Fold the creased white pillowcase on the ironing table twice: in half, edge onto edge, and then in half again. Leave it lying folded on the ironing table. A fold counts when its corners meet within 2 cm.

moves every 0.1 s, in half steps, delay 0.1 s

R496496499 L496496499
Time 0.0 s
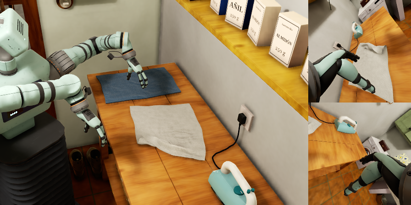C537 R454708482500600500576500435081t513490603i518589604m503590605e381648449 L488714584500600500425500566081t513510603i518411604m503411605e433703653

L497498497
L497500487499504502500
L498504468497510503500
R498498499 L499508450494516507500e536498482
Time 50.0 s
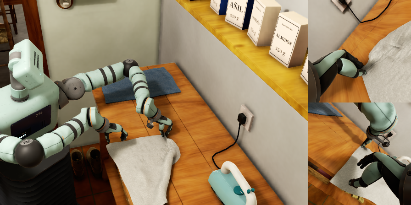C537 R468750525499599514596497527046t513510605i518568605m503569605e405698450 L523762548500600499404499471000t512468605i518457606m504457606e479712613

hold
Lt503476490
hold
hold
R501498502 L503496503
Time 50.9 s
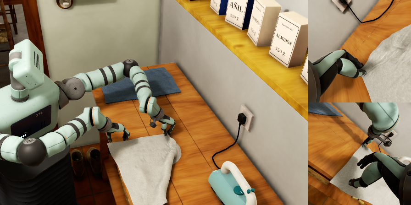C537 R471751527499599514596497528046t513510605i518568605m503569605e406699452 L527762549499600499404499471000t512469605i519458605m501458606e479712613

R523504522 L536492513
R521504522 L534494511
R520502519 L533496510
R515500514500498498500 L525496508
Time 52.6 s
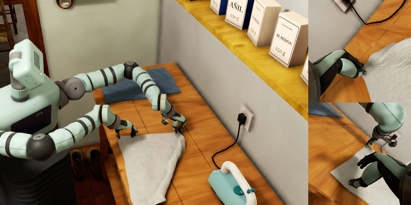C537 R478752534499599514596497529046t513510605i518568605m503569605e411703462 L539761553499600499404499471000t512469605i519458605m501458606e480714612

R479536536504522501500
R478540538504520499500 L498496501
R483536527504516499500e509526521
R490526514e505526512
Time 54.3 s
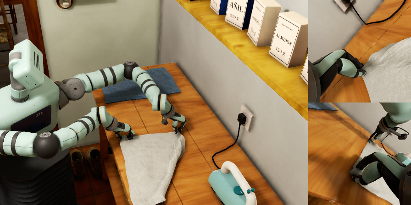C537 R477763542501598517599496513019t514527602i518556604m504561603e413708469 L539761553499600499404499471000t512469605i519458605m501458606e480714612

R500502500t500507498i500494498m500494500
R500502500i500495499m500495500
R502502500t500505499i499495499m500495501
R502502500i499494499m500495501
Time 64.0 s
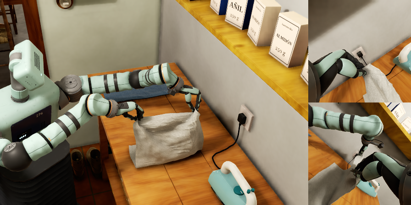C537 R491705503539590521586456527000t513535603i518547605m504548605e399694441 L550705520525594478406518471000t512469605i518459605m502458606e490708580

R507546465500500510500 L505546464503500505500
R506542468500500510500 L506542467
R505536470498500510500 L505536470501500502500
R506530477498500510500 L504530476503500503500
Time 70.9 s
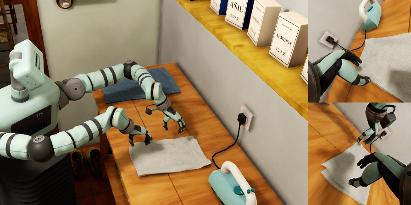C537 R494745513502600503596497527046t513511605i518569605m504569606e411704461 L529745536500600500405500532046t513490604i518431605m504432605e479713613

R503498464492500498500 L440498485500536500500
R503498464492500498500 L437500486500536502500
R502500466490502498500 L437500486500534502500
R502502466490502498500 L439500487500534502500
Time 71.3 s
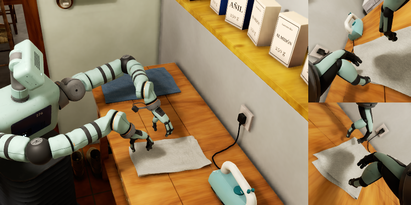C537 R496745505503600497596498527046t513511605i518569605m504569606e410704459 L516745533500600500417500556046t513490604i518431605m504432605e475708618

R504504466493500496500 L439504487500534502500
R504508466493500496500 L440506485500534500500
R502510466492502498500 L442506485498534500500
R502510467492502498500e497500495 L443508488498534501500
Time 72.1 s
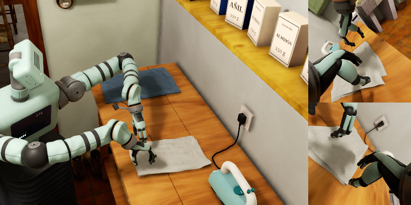C537 R499750491507599484597498526046t513511605i518569605m504569606e409705455 L492750527501600499457501590046t513490604i518431605m504432605e472708622

R498506493494502499500 L482508498500522500500
R496502499 L490504500500514502500
R496498501
hold
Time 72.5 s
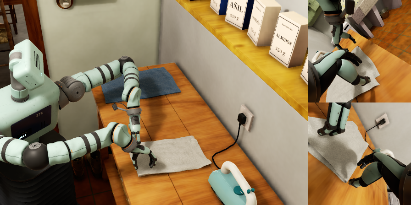C537 R499752489507598480597498525046t513511605i518569605m504569606e409706455 L488752526500600499474501597046t513490604i518431605m504432605e473713622

hold
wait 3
L500498502
hold
hold
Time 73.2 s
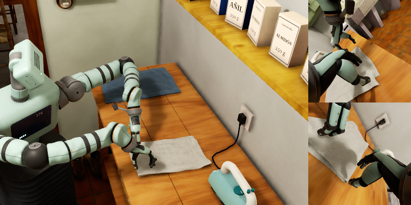C537 R499752489507598480597498525046t513511605i518569605m504569606e409706455 L488753526500600499474501597046t513490604i518431605m504432605e473713622

L496496501
hold
R493498504502498500500 L499496506
R487498509505498503500 L501498513502498499500
R480500516507498506500 L503502521504498501500
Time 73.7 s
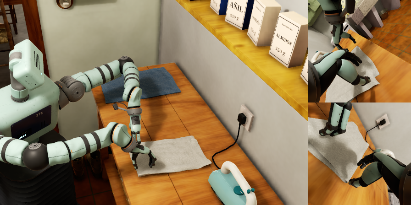C537 R498752490507598482596498526046t513511605i518569605m504569606e409706455 L489753527500600500474500597046t513490604i518431605m504432605e473713622

R474504522508498508500 L505506528504498501500
R476510523508498508500 L505512528504496501500
R478516521508498508500 L504518524504496501500
R482522514509498506500 L502522517506498501500
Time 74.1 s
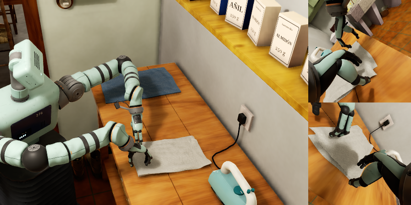C537 R494755495501599488596502528046t513511605i518569605m504569606e408707453 L490755532499600502472498596046t513490604i518431605m504432605e470714625

R488526507509498506500 L500524510
R493524502508498508500 L497520503504498499500
R496520501508498508500 L496518501504498501500
R496514501507498506500 L498510501504498501500
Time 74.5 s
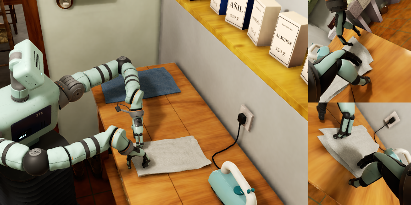C537 R492761496496600494595506529046t513511605i518569605m504569606e408711453 L491761534498600506470494595046t513490604i518431605m504432605e470716626

R496506501505498503500 L498504501
R498504500503498503500 L498504501502498500500
hold
R499504498 L496504499
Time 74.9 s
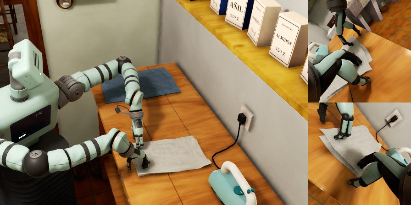C537 R492762496493600498595507531046t513511605i518569605m503569605e409714454 L491762534498600507469493595046t513490604i518432605m504432605e470715625

R498502493 L495502495
R499502489 L494502490m499498501
R498504483 L491502487
R499504481 L489502485i500497501
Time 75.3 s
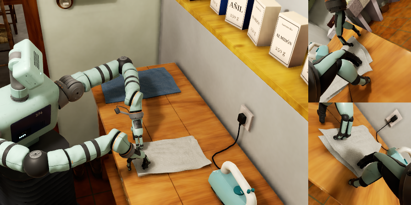C537 R492762495493600498595507531046t513511605i518568605m504568605e408714453 L490762532498600507469493595044t513490604i517433605m503433605e471715624

R498502483 L492502484m500497501
R500502485 L493502486
R499502487i499500500 L494504490i501497500
Li501496500m501497500
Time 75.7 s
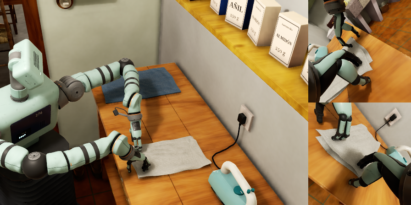C537 R492762493493600498595507531046t513511605i518568605m504569605e408714452 L489762529498600507469493595044t513490604i517433606m503432605e473716622

Rm499500501
Li501496500m501496501
Li501496500
Li501496500
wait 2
L498496500
L496490501
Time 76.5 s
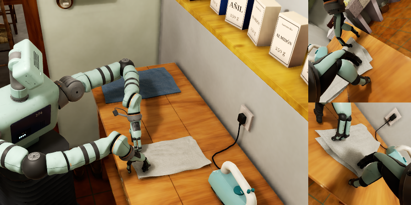C537 R492762492493600498595507531046t513510605i517568605m503568605e408714452 L489762529498600506469493595046t513490604i518431605m504431605e474716621

Ri500501500 L492482500500500502500
R496500499m499501500 L484478498i499502500m500501500
L472482495497500503500m500502499
L465488493495500505500
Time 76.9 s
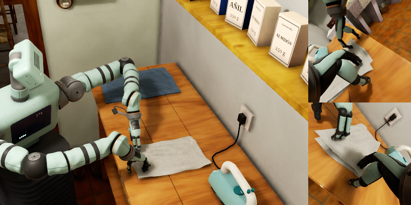C537 R492762492493600498595507531045t513510605i517568605m503568605e408714451 L487759529497600506469493595048t513490604i518429605m504429606e473714621

R496498499 L464498495495500503500
Ri501501500m500501501 L468508496495500503500i500501500
L474516496495500505500
L482518498495500505500
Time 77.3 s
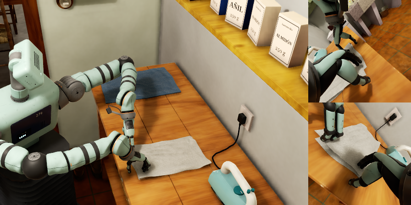C537 R492762492493600498595507531046t513510605i517569605m503569605e408714452 L480759527494600503469496595046t513490604i517431605m504431605e473713622

Rm501501500 L490514500
L496510501498500501500
Lm499501500
hold
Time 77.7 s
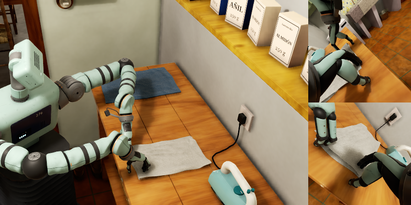C537 R492762492493600498595508531046t513510605i518569605m503569605e408714452 L478762527492600499469498595046t513490604i517431605m504431604e472717623

R499500498 Lm500500501
R499500496500498500500
R500498492500496500500 Lm500500502
R501498488i499500501 L498502501501500502500
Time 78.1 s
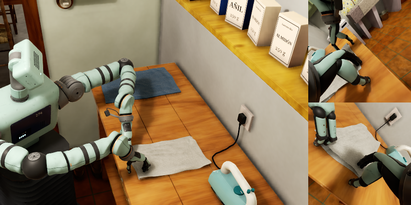C537 R492762492493600498595507532046t513510605i518569605m504569605e408714452 L478762527492600499469499595046t513490604i517431605m504431604e472717623

R500500485500498500500m500500501
R500500485500496500500i499499500
R500500485498496501500
R500500485498496501500m499500500
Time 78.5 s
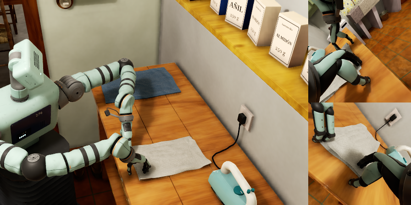C537 R493762490493600498594507534047t513510605i518569606m504569606e407715451 L478762527491600499469499595046t513490604i517431605m503431605e472717623

R500500490m499500500
R500500492500498500500
hold
hold
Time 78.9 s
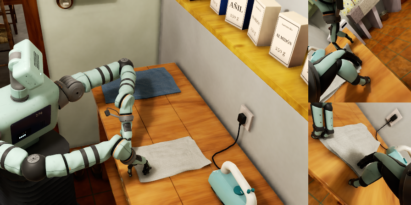C537 R493762488493600497593507537046t513510605i517568605m504569605e407716451 L478762527491600499469499595046t513490604i517431605m503432605e472717623

hold
R498500493
R499500489500498500500
R499500489500496500500m499500500
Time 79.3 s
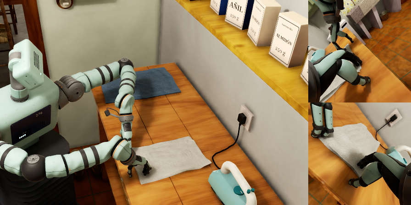C537 R493762487493600497592507537046t513510605i517568605m504569605e407716450 L478762527491600498469499595046t513490604i517431605m503431605e472717623

R499500489
hold
R497498495 Lm501500502
R497490497495502497500 L500494502502500499500e502504500
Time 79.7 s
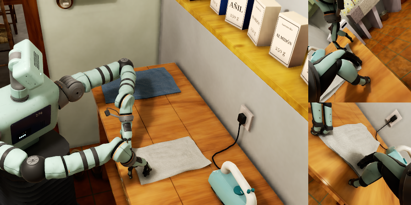C537 R493762485493600497592507539046t513510605i517568605m503569605e407716450 L478762527491600498469499595046t513490604i517431605m503431605e472717623

R498482500491504494500 L502482500503500497500
R502474500490508489500 L510472494501502494500
R505470497489508487500m501500500 L517466490500502494500m499500499
R512472495486508488500 L524472485500502494500m499500498
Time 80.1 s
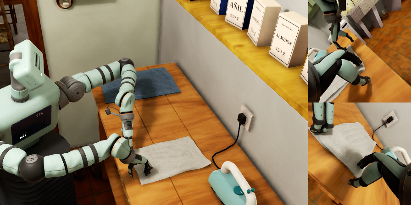C537 R494758485499600491594504535046t513510605i517568605m503569605e406714449 L480758526495600499470499595046t513490604i517431605m504431607e473715622

R518482492488508489500 L527482482501502494500
R518492492490506489500e506490516 L527490484500502494500
R514494493490506489500 L520494486500502494500
R505496497 L508494494
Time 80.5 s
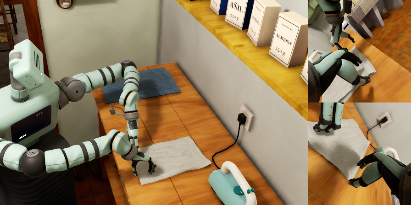C537 R499755483507598482596499529046t513510605i517568605m504569605e407710451 L486755522499600499471500596046t513490604i517431605m503432605e476716618

hold
R496496499
L498498500
L498498500
R498502500 L496500499
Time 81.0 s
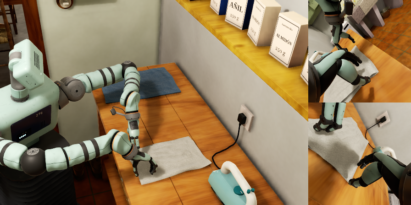C537 R500755482508598481596498529046t513510605i517568605m504569605e407709451 L487755521500600500472500596046t513490604i517431605m503431605e476717617

R500514498500496500500 L496512499500496500500
R501526494500494500500 L495526497500492500500
R501530494500494500500 L495530497
R501526496 L495526497500496500500
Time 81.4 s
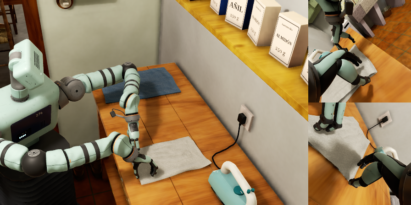C537 R500759482508598481595498531046t513510605i517568605m504569605e408712452 L487759521500600500469500595046t513490604i517431605m503431605e477720617

R500518498500498498500 L496518499
R498510500 L496510501
hold
Ri501501500
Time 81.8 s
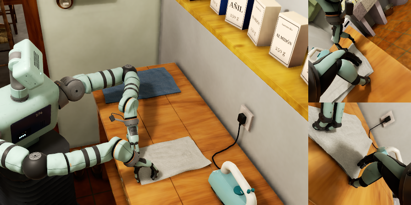C537 R501762481510598481594497533046t513511605i517568605m504569605e408715452 L486762521500600499467501594046t513490604i517431605m503431605e477722617

Rt500499500 L500506500502500500500
R498506500 Lm501500501
Rt500502500i501497500m500497500 Lt500497500i501503500m501502500
R500506500t501507500i500495500 L500506498502500500500t500496500m500501500
R504506501t502515498i500490499m500495499 L501506496500500500500t500490500i500506500m500503500
